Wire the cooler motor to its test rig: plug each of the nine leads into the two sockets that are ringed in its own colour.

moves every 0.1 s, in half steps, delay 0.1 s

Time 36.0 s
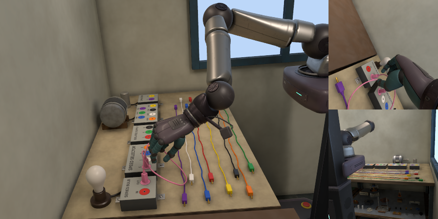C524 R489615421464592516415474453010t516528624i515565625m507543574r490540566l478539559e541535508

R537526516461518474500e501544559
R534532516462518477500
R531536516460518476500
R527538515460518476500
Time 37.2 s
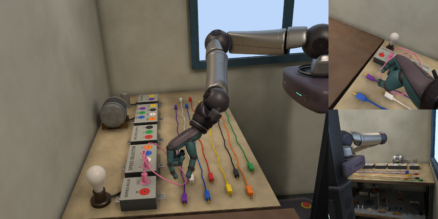C524 R502631424498592461401494491011t516528624i515565625m507543574r490540566l478539559e545562534

R503506503491504495500
hold
hold
hold
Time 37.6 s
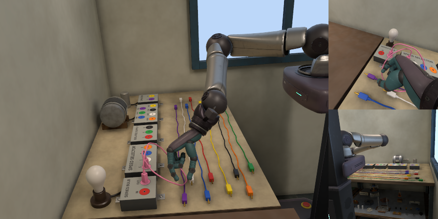C524 R502633425502588453400500496011t516528624i515565625m507543574r490540566l478539559e546566536

R502502494497500500500
R502506486492502501500
R501514474484504500500
R502524467477508502500e511578496
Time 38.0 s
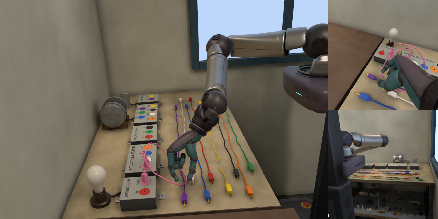C524 R502633424502588452400500496011t516528624i515565625m507543574r490540566l478539559e546567536

R503534466472510502500e520598499
R504542471467510501500e530610502
R503542481470510501500e534600506
R502538489476508500500e534586506
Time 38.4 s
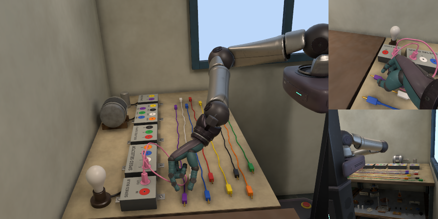C524 R502638418499580440400499501010t516528624i515565625m507543574r490540566l478539559e549580536

R501526496483506501500e524554505
R500516500e513526503
R503506500494500500500e503504503
hold
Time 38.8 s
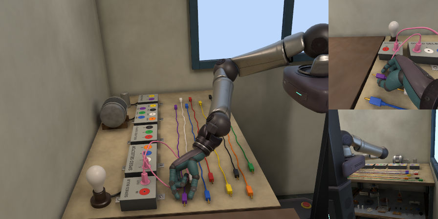C524 R502643416497573431400500504011t516528624i515565625m507543574r490540566l478539559e553591537

Rt499500500
R502500501
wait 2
Rt499504500i500496500
hold
